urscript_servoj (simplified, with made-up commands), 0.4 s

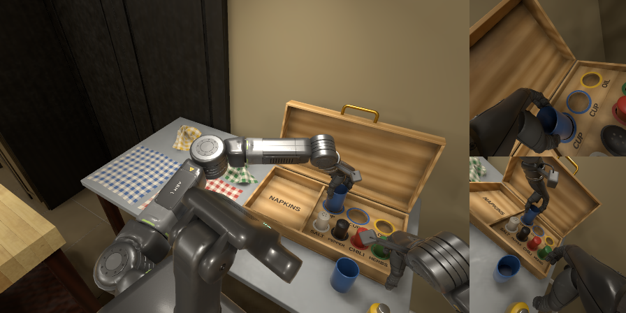R joints 115 63 -75 126 -97 86 -128, 445 -216 149, 0 0 -100, 98 21 0, 74, tips 15 2 124, 23 91 126, 7 91 126, -10 41 66, -22 40 59. L joints 115 11 -97 67 82 -62 41, 657 -24 101, 0 -2 -100, -94 34 0, 49, tips 15 -12 124, 24 -76 125, 7 -76 125, -10 -43 56, -22 -42 51. Torso joints 175. Base. Camera -24 -144 724, 61 49 -62, 62 -78 -1
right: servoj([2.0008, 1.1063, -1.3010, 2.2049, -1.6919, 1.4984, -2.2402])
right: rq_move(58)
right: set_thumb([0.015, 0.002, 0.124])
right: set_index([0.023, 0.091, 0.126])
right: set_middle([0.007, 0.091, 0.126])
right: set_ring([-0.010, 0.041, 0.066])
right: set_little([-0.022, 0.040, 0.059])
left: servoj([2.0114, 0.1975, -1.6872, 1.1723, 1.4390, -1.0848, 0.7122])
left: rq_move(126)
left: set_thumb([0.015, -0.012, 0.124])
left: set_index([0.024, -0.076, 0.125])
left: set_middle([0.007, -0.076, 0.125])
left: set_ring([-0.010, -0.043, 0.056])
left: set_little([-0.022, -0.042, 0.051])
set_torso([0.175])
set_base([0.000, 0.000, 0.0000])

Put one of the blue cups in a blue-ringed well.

right: set_little([-0.021, 0.040, 0.059])
left: servoj([1.9887, 0.2021, -1.6958, 1.1893, 1.4136, -1.0672, 0.7319])
left: rq_move(164)
left: set_thumb([0.016, -0.031, 0.122])
left: set_index([0.023, -0.067, 0.123])
left: set_middle([0.006, -0.068, 0.123])
left: set_ring([-0.010, -0.044, 0.056])
left: set_little([-0.021, -0.042, 0.051])
